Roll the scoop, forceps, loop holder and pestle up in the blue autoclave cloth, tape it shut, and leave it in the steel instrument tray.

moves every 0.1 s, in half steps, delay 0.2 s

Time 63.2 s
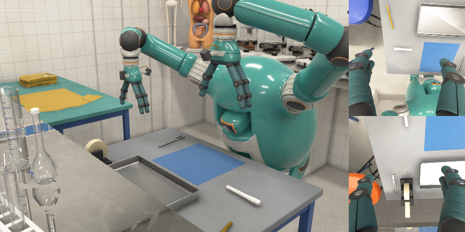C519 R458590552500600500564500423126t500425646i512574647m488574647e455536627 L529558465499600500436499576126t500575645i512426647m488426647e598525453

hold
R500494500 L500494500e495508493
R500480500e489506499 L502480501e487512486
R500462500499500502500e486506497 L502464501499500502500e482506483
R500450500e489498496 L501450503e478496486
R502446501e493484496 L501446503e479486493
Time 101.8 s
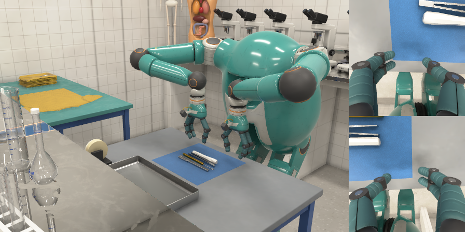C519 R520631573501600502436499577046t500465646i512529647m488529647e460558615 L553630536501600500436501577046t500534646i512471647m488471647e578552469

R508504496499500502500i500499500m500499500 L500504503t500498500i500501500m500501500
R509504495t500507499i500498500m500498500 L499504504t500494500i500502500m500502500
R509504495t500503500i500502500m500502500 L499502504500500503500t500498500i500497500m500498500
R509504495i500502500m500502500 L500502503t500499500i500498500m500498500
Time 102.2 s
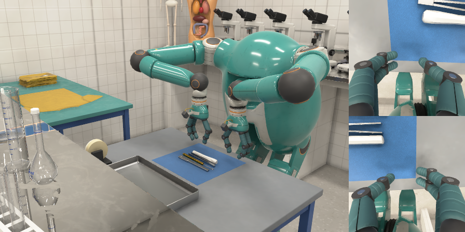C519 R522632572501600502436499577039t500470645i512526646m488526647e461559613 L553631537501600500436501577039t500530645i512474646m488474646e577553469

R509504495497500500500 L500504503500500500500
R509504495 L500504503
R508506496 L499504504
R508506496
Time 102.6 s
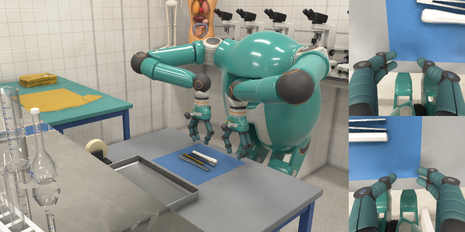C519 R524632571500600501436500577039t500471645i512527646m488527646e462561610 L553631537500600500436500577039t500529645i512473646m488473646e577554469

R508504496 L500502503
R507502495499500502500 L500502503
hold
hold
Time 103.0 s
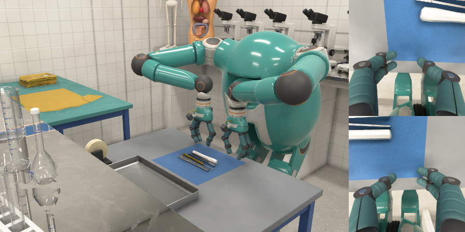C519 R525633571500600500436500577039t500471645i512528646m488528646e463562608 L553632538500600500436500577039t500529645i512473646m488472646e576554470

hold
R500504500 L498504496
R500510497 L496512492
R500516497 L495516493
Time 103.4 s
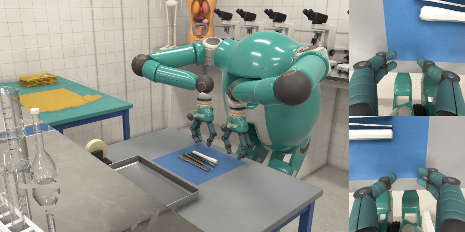C519 R526634570500600500436500577039t500471645i512528646m488528646e463562608 L552633538500600500436500577039t500529645i512473646m488472646e576555470

R500518497 L497518497
R498514499 L500514500
R500508500 L502508501
R500508500 L500506500
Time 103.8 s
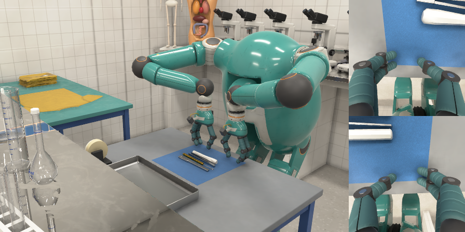C519 R526637570500600500436500577039t500471645i512527646m488527646e463564608 L552636537500600500436500577039t500529645i512473646m488472646e577557470

R499506502i500501501
Li500499501
Rm500501501 Lm500499501
Lt500501501
Rt500500501
hold
Rt500505500i500496500m500496500 Lt500495500i500504500m500505500
R500504500t500505500 L501504498
Rt500506500i500495500m500496500 Lt500495500i500505500m500505500
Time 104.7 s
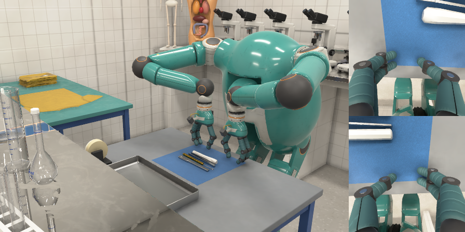C519 R526637570500600500436500577038t500472646i512527646m488527646e463564608 L552636537500600500436500577038t500528646i512473646m488473647e576557470

R499504502i500496500m500496500 L501502498t500494500i500504500m500505500
Rt500501499i500496500m500496500 Lt500499499i500504500m500505500
Ri500496500m500496500 L501504498i500504500m500505500
Ri500496500m500496500 Li500504500m500505500
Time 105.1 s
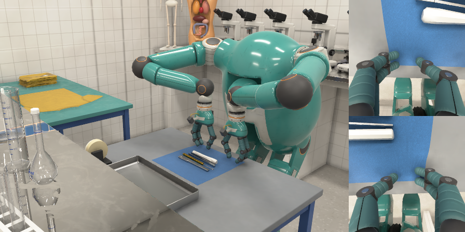C519 R526637570500600499436501577031t500474646i512522646m488522646e463565608 L552636537500600500436500577030t500525646i512478646m488479646e577557470

Ri500496500m500496500 Li500504500m500504500
Ri500496500 Lt500501500i500504500m500504500
R500504500t500499501i500496501m500497501 Li500504501m500504501
Ri500496501m500497501 L498504499m500504501
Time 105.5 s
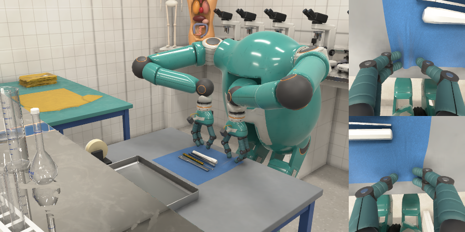C519 R526637570500600500436500577025t500474645i512516646m488517646e463565608 L552636537500600500436500577025t500526645i512484646m488485646e577557470

Rt500499500i500496500m500496500 Li500504500m500504500
Ri500495500m500495500 Li500504500m500505500
Ri500495500m500496500 Li500504500m500504500
Rm500496500 L500502500i500504501m500504501
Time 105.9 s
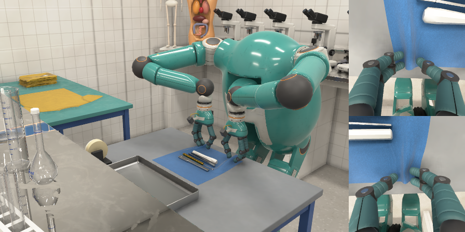C519 R526637570500600500436500577020t500474645i512511646m488512646e463565608 L552636537500600500436500577020t500527645i512489646m488491646e577557470

Ri500496501m500496501 Lt500501501i500504501m500504501
Ri500496501 L500504500i500504500m500504500
Ri500496501m500496501 Li500505500m500505500
Ri500495500m500496500 Li500504500m500504500
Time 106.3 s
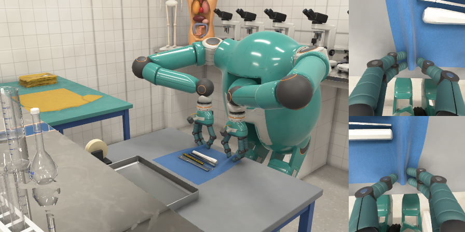C519 R526637570500600500436500577016t500473645i512506646m488507646e463565608 L552636537500600500436500577016t500527645i512493646m488496646e577557470

Ri500496500m500496500 Lt500501500i500504500
Rm500496500 Lt500499500i500502500m500499500
Rt500502500m500499500 L500502500t500496499i500501499m500502499
Rt500506499i500497499m500498499 Lt500492498i500503498m500505498
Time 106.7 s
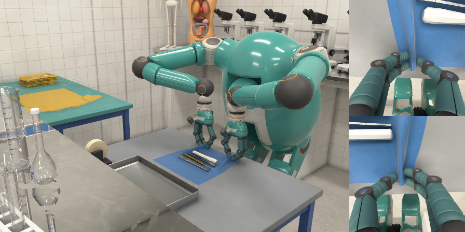C519 R526637570500600500436500577010t500474645i512500646m488501646e463565608 L552636537500600500436500577011t500526645i512498646m488499646e577557470

Rt500510497i500495497m500496497 L498504499t500490497i500505497m500507497
R499504502i500494497m500495497
R499504502t500507498 Lt500494499i500504499
L500502500m500502499
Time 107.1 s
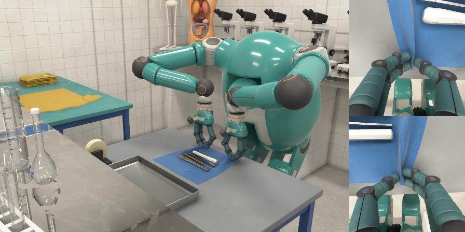C519 R526637570500600500436500577000t500481643i512496644m488498644e463565608 L552636537500600500436500577000t500518643i512502644m488505644e577558470

R499504502m500498500 Li500502500
L501504498t500496499
R499504502 Li500502499
Rt500504500i500497499 Lt500496499
hold
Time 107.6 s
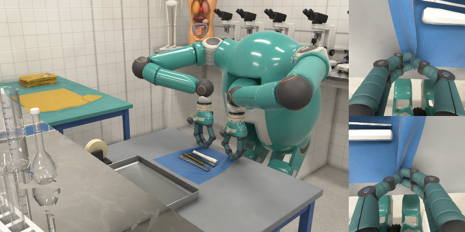C519 R526637570500600499436500577000t500482643i512495644m488496643e463565608 L552636537500600500436500577000t500518643i512504644m488505644e577558470

Rm500499500 L501506498
R499506502t500504499m500498500
L501504498
Rt500505499
Rm500498499
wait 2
R493492496504500498500 L495490496501500498500
R486478488504500495500 L489476491503500497500
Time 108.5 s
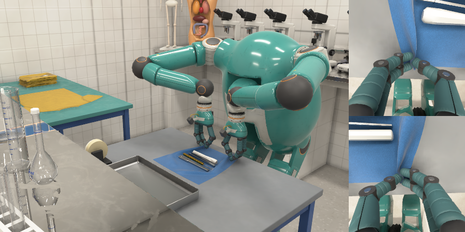C519 R526637570500600499436501577000t500483643i512495644m488496644e463565608 L552636537500600500436500577000t500517643i512504644m488505644e577558470

R481464479505500494500m500497499 L479464485505500494500
R477460475506500492500 L473460482508500491500t500496499i500502500
R469462471507500488500 L468462476512500489500
R463470469509500484500 L463470472516500487500t500496499i500503499
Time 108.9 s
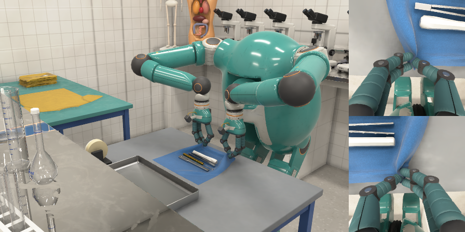C519 R522631566505600503436501577000t500483644i512495644m488496644e462559610 L548629534504600504436499577000t500517643i512504644m488505644e579552468

R460478467512500479500 L462480468517500486500m500503499
R462488468514502478500 L463490469520498483500
R465500470513502475500 L468500470521498481500t500495499
R469510474515502473500 L469510474524498481500
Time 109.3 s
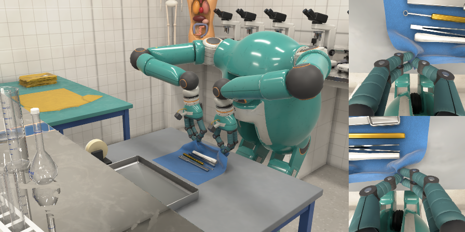C519 R514626559519598511437503577000t500483644i512495644m488496645e461556613 L540624528514598517435496576000t500517644i512504644m488505644e582550467

R472518477516502472500 L472520477525498479500
R475524479515502473500 L477526481524498481500t500495498
R482526485514502478500 L482526485520498483500i500504498
R486522488511500483500 L486522488514498486500e484522510
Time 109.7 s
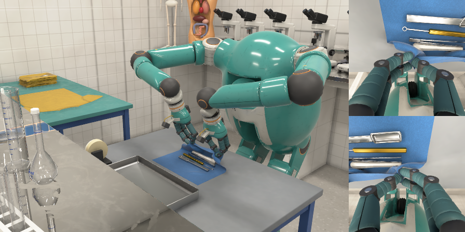C519 R509629555539590521439508579000t500483644i512495644m488496645e462562611 L535628524528590534433492574000t500517644i512503644m488504645e581557467

R492514494506500490500 L494514495509500492500
hold
hold
hold
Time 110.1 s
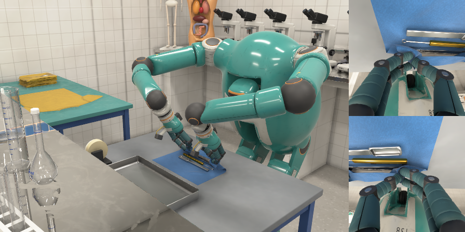C519 R507632553547585526440509580000t500483644i512495644m488496645e463566609 L533630522534585541432491573000t500517644i512504644m488504645e579560469

hold
Ri500498499m500498499 Li500503499m500502499
Rt500501500i500507501m500507501 Lt500499500i500494501m500493501
Rt500496501i500520502m500520502 Lt500504501i500481502m500481502
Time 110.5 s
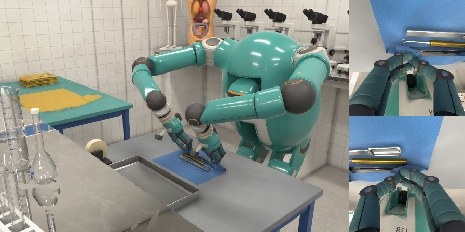C519 R507632553546585526440509580000t500483644i512496644m488496645e463566609 L533630523533585541432491573000t500517644i512503645m488504645e579560469

Rt500493502i500525502m500520502 Lt500508502i500477502m500480502
Ri500521501m500521501 Li500480501m500479501
Rt500496501
Li500494500
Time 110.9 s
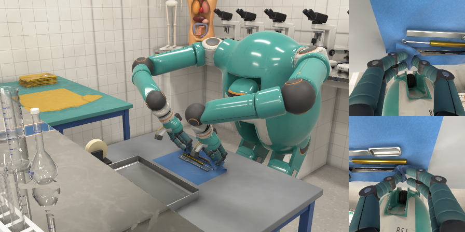C519 R507632553546585526440509580018t500479645i512515646m488513646e463566609 L533630523533585541432491573018t500521645i512486646m488487646e579560469

hold
R501496498500500503500t500494500i500505500m500506500 L498496499497500500500t500505500i500494500m500494500
R501482496498498512500t500486500i500513500m500513500e499476492 L494482500489502504500t500513500i500487500m500487500
R504468493496494520500t500481500i500519500m500519500e499458486 L493468505479506509500t500519500i500481500m500481500
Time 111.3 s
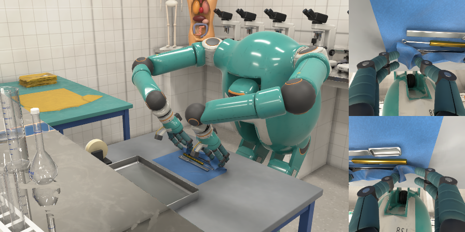C519 R507632553546585526440508580030t500476646i512523646m488523646e463565609 L533630522533585541432491573030t500524646i512477646m488477646e579560469

R509462495491494526500 L497462510474506512500
R517468504487496531500i500509500 L506468515472504518500
R524480515483498533500 L517478520472502524500
R530492523480498530500 L528492526475502526500
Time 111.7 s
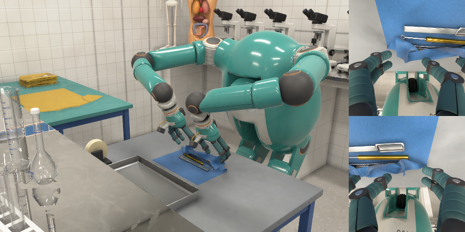C519 R508625552531592523437502577066t500458646i512541646m488541647e462556607 L532624523528592526435498576066t500542646i512459647m488459647e577551469

R532498527477500528500 L532498527477500528500
R531504526478500526500 L531504529478500526500
R526516522483500520500 L526516522483500520500
R518526513488500514500 L515526513488500514500
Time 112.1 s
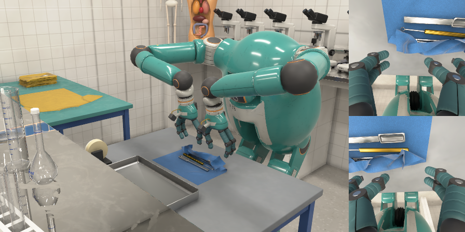C519 R514624557509599508436500577069t500456646i512543646m488543646e462552608 L537622528509599508436500577069t500544646i512458646m488457646e578545469

R502532501494500508500 L502532501494500508500
R486532488 L488532490e496512502
R474522478 L474522478
R466510472 L465510470
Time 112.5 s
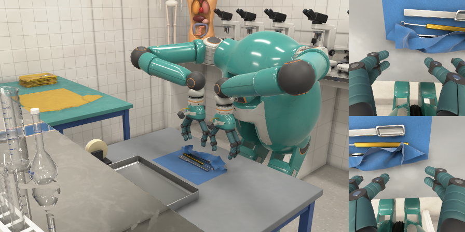C519 R515630558500600500436500577069t500456646i512543646m488543646e462556607 L539629530500600500436500577069t500544646i512458646m488457646e577548469

R463506472 L463506469
R464506475t500506500i500494500m500494500 L469506469t500494499i500506500m500506500
R466506487t500512500i500488500m500488500 L483506470t500488499i500512500m500512500
R472504500t500512500i500488500m500488500 L498504472t500488500i500512500m500512500
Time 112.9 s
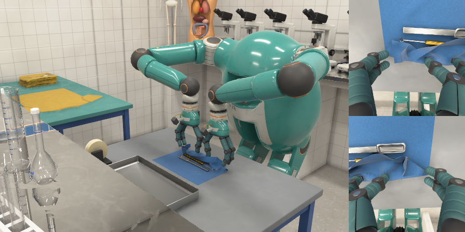C519 R508632552500600501436500577067t500457646i512542646m488542646e462556608 L532631523500600500436500577067t500543646i512459646m488458646e577549469

R476502513t500501500i500499500m500499500 L510502472t500499500i500501500m500501500
R478500523t500505499i500496500m500496500 L518502473t500495500i500504500m500504500
R478502526t500504500i500496500m500495500e491488532 L522502474i500504500m500504500
R479502525t500504499i500497500m500497500 L522502477t500496500i500503500m500503500
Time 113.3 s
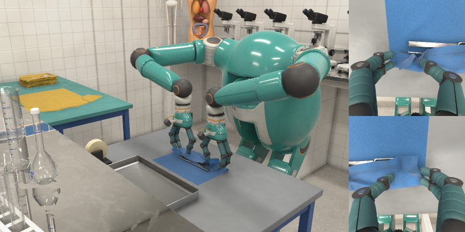C519 R503633553500600500436500577050t500466646i512533647m488533646e461556613 L532631518500600500436500577050t500534645i512467647m488467647e582549467

R479502525t500501500 L522504474t500499500
R478504526t500502500i500498500m500498500 L522504474t500498500i500502500m500502500
R478504526t500500501i500499500m500499500 L522504474t500499500i500501500m500501500
R479504525t500502500i500498500m500498500 L519502474t500498500i500502500m500502500
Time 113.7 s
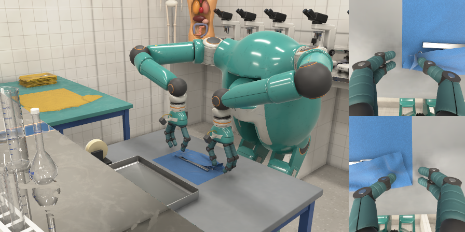C519 R498633559500600500436500577042t500470645i512530647m488530647e459554620 L537632512500600500436500577043t500530645i512470647m488470647e589548464

R479500519t500500499m500499500 L515498476t500500501i500501500e525488492
R477494509t500500499 L504492477t500500501e517484496
R476482491t500499500 L485484480t500500499
R479476469 L464478483t500500499
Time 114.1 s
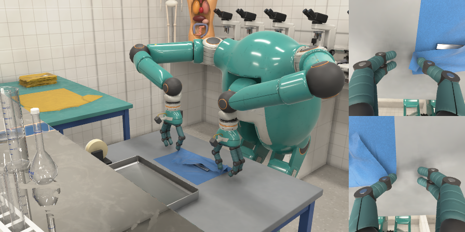C519 R493633564500600500436500577039t500471645i512528647m488528647e459553626 L541632506500600500436500577041t500530646i512472647m488472647e594546463

R480480449 L445482491
R483488436 L433488496
R486496426 L423496501
R486502423 L422502503
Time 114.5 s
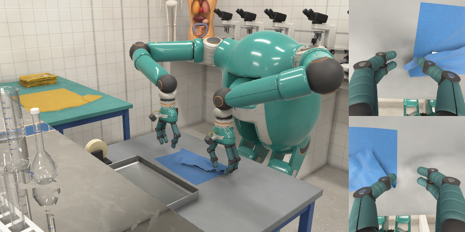C519 R489629554500600501436500577040t500470645i512528647m488528647e459551620 L530628504500600500436500577040t500529645i512472647m488472647e588545465

R486506426 L425508502
R486510436 L433512499
R486514454 L453516494
R488516471 L470516493
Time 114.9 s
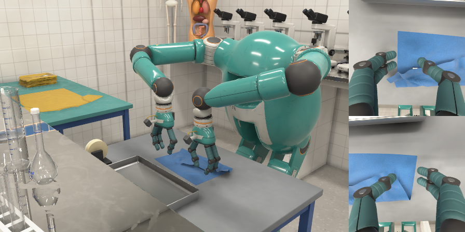C519 R486630540500600501436500577040t500470645i512528647m488528647e462554607 L516629504501600500436500577040t500530645i512472647m488472647e576549470

hold
R497504497
L500500500
hold
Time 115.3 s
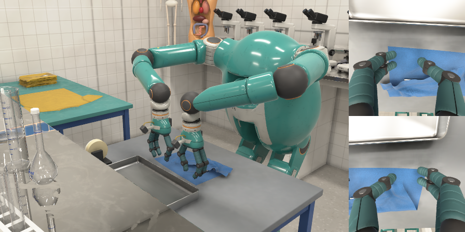C519 R484633535500600501436500577040t500470645i512528647m488528647e463556604 L510631503500600500436500577040t500530645i512472647m488472647e573550471

R502504501 L500504497
R506512508 L498514493
R511520512 L498522490
R508522509 L500522494
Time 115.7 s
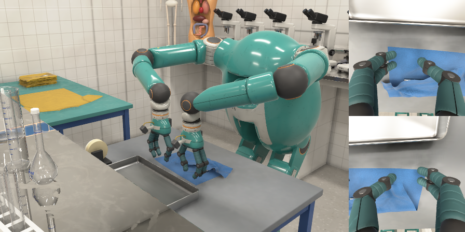C519 R484634535500600501436500577040t500470645i512528647m488528647e463556604 L510632503500600500436500577040t500530645i512472647m488472647e573551471

R503518503 L500518500
R500512500 L500512500
R500510500
L500508500
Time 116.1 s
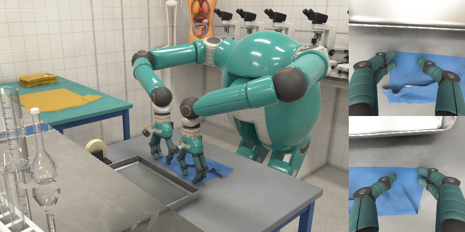C519 R485637537500600500436500577040t500470645i512528646m488528646e463558605 L510635502500600500436500577040t500529645i512472646m488472646e573553472

R500508500498500499500 Lt500500501
L500506500
hold
hold
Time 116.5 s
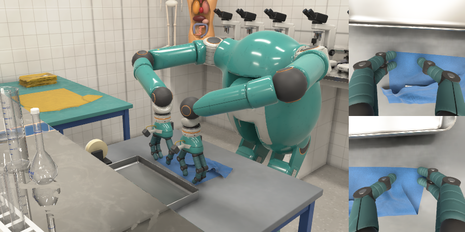C519 R485637537500600500436500577040t500471645i512528646m488528646e463558605 L510635502500600500436500577039t500528645i512472646m488472646e573553472

R500506500t500504501i500496501m500496501 Lt500495500i500504500m500505500
Rt500504500
Rt500505500i500495500m500496500 L501506498t500495500i500504500
R500504500t500506500i500495500m500495500 Lt500495500i500504500m500504500
R500504500t500505500i500495500m500495500 L503504497t500495500i500504500m500504500
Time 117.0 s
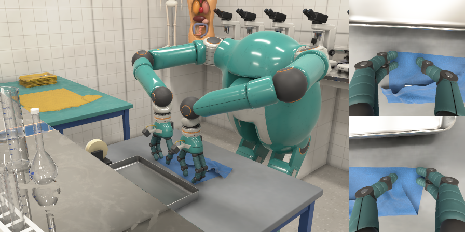C519 R485637537500600500436500577032t500474646i512524646m488524646e463558605 L510635502500600500436499577031t500525646i512476646m488477646e573553471

Rt500506500i500495500 Lt500495500i500504500m500504500
Rt500506499i500495500m500496500 Lt500499499i500504500m500504500
R497506503t500501499i500495500m500496500 Lt500500499i500504500m500504500
Ri500495500m500496500 L503506497i500504500m500504500
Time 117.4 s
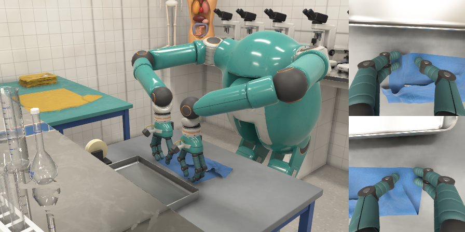C519 R486637536500600499436501577024t500477646i512518647m488520646e463558605 L510635502499600501436499577026t500523646i512480646m488481646e573553471

Ri500495500m500496500 Li500504500m500504500
Ri500496500m500496500 Lt500500501i500504500m500504500
Ri500496500m500496500 L501506498i500504500m500504500
Rt500501500i500496501m500496501 Li500504500m500504500
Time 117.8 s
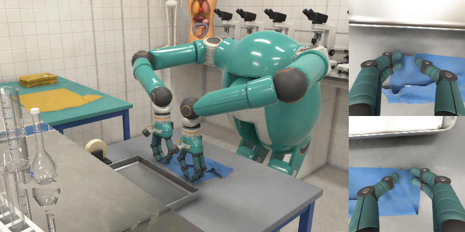C519 R485637537500600499436501577019t500476645i512512646m488514646e463558605 L510635502500600500436499577022t500524646i512485646m488486646e573553471

R500506500i500496501m500497501 Li500504501m500504501
Ri500496500m500496500 L501506498t500501500i500504501m500504501
Ri500495500m500496500 Li500505500m500505500
Ri500495500m500496500 Li500505500m500505500
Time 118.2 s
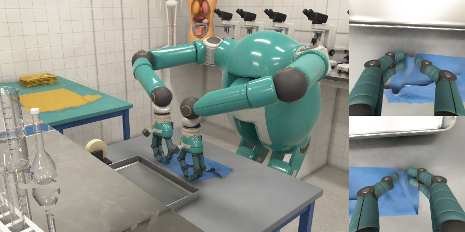C519 R485637536500600499436500577015t500476646i512507646m488510646e463558605 L510635502500600500436499577017t500524646i512490647m488490647e573553471

Rm500496500 Li500505500m500505500
Ri500496500m500496500 L501504498i500505500m500505500
R499504502 Li500505500m500505500
Rm500497500 Lt500498500i500501500m500501500
